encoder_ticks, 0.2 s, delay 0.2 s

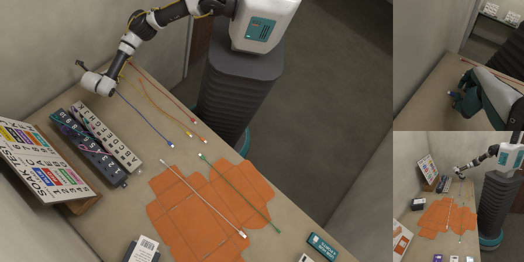R joints -10 53 68 53 -108 -157, 108 -623 841, -19 -26 -95, -81 58 0, 3, tips 18 34 106, 18 61 108, 7 43 74, -10 40 66, -22 39 60. Torso joints 458. Base. Camera 834 -199 2041, -41 4 -91, -15 98 11
1936,2650,2822,2657,815,265,3,18,34,106,18,61,108,7,43,74,-10,40,66,-22,39,60,458,0,0,2048

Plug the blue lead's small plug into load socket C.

2005,2598,2741,2578,819,224,3,18,34,107,18,61,108,7,43,75,-10,40,67,-21,39,60,458,0,0,2048
